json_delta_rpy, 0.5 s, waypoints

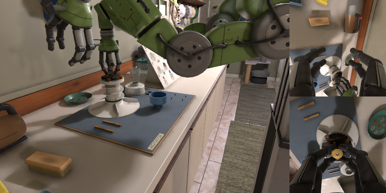R 587 -20 1102, 0 0 -100, 96 -28 0, 4, tips 19 -11 146, 18 9 146, -18 11 146, -18 -12 147. L 490 288 1232, 47 0 -88, 88 0 47, 62, tips 19 39 146, 18 -39 146, -18 -39 146, -18 39 147. Base. Camera 50 659 1299, 44 -82 -36, -89 -46 -3

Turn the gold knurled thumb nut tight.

{"right": {"rotation": {"roll": 0.0, "pitch": 0.1, "yaw": -0.6}, "grip": 0.12, "thumb": {"thumb_x": -0.6, "thumb_y": -5.4, "thumb_z": 0.2}, "index": {"index_x": 0.0, "index_y": 7.2, "index_z": 1.1}, "middle": {"middle_x": 0.0, "middle_y": 5.1, "middle_z": 0.2}, "ring": {"ring_x": 0.0, "ring_y": -4.0, "ring_z": -0.1}}, "left": {"position": {"x": 0.0, "y": 0.1, "z": 0.8}, "rotation": {"roll": 0.1, "pitch": 0.0, "yaw": 0.2}, "thumb": {"thumb_x": 0.0, "thumb_y": -0.2, "thumb_z": 0.0}, "index": {"index_x": 0.0, "index_y": -0.7, "index_z": 0.5}, "ring": {"ring_x": 0.0, "ring_y": 0.1, "ring_z": 0.0}}, "base": {"forward": 0.2, "left": 0.3, "turn_left": 0.0}}
